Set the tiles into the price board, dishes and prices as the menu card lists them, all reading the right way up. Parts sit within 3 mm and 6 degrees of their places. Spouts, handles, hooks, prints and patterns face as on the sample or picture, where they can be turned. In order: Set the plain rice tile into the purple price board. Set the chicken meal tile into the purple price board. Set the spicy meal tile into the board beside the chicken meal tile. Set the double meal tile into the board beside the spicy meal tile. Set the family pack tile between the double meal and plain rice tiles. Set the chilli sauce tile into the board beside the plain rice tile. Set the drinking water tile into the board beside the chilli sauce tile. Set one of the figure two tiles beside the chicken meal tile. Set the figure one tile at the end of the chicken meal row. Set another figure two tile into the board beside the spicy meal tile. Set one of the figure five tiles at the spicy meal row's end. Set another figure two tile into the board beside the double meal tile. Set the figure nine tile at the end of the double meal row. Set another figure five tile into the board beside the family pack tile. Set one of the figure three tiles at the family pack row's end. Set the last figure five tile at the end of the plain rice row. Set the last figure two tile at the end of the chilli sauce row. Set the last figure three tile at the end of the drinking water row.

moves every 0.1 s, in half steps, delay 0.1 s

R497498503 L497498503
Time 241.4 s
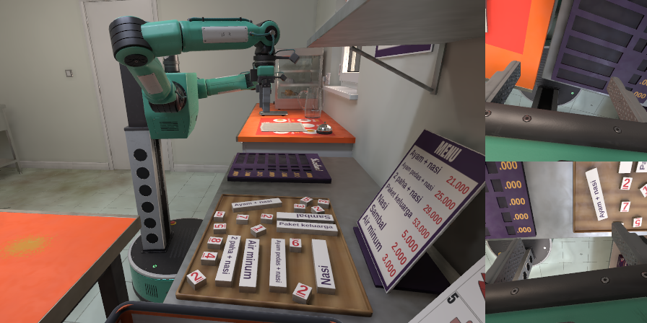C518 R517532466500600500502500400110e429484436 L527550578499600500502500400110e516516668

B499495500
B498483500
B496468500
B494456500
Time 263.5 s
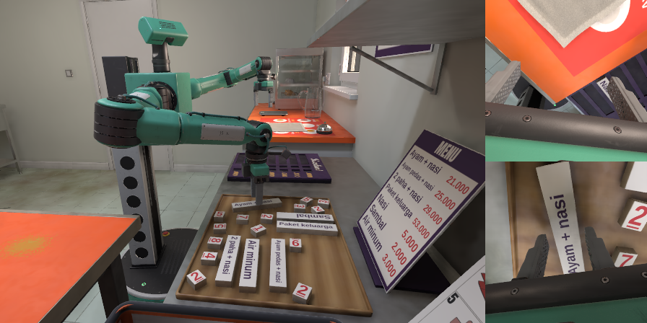C518 R510602442500600500520500402046e431528395 L528550620499600500558501418110e478513696

R497514500
R497508500
R499504501
hold
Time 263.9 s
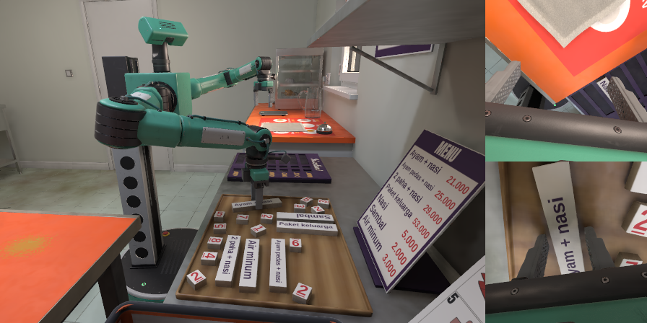C518 R510605442500600500520500402046e432529396 L527550620499600500558501418110e478513696

hold
R499498501500500500460
R499498501500500500460
R499498501500500500466
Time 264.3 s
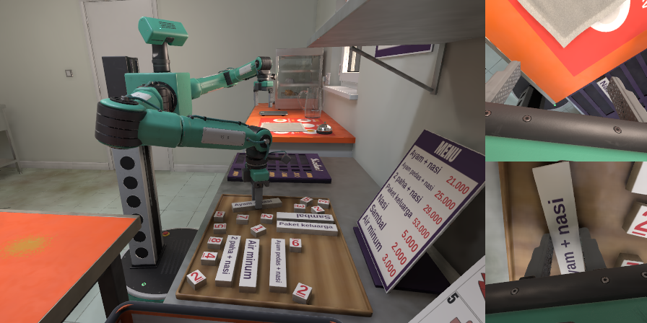C518 R510605442500600500520500402033e432529396 L527550620499600500558501418110e478513696

hold
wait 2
R497488500
R497476500
R499464501
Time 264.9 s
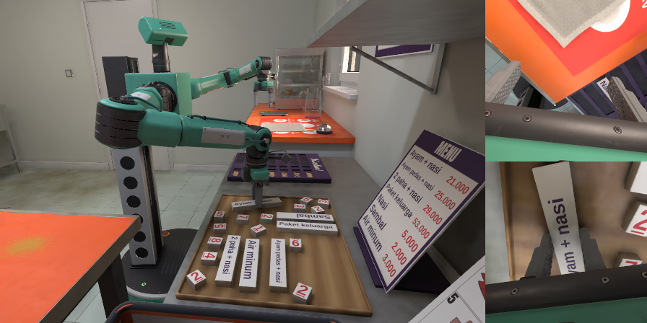C518 R510603442500600500520500402033e431529395 L528550620499600500558501418110e478513696

R501456504
R508454517500504500500
R516460534500510500500
R531474559500522500500e565488513 Le501502499
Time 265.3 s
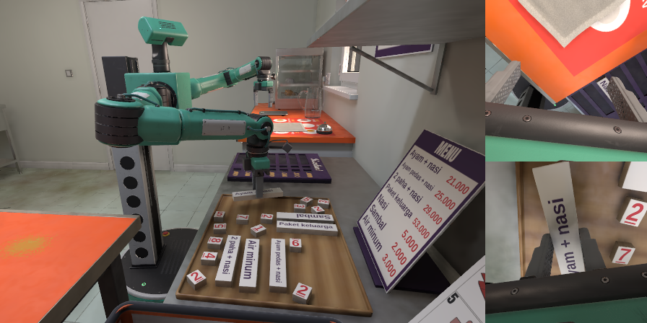C518 R512594446500600500517500401033e434528396 L527549619499600500558501418110e478513696

R542486579500534500500e591486521
R553492596499544499500e608484530
R555498605500550500500e619488541
R556498606501552499500e616490550
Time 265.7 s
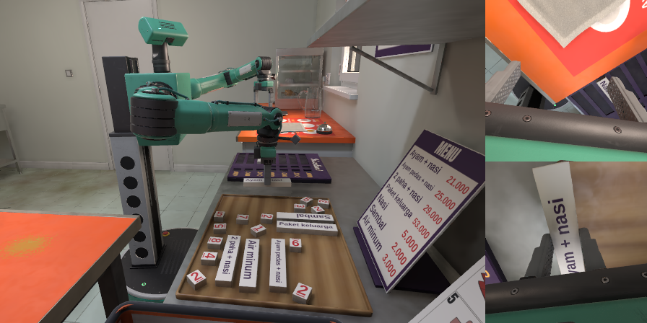C518 R523593465500600500486500401033e456525402 L528549620499600500558501418110e478513696

R558498608501554499500e613490558
R558498608500554500500
R558496608499554499500
R555498608500554497500
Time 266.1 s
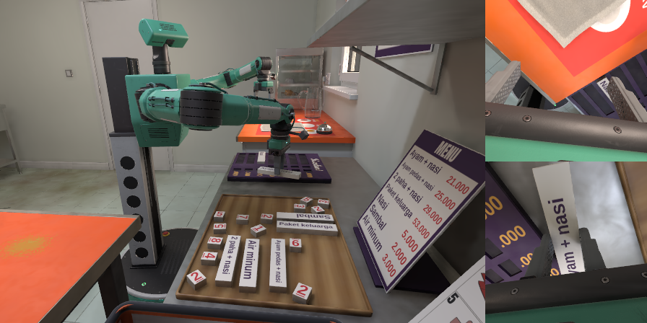C518 R536593488499600499448499415033e479523416 L528549620499600500558500418110e478514696

R556498606501554499500
R558498605501554499500e585496590
R556498606500554497500
R556498606500554497500
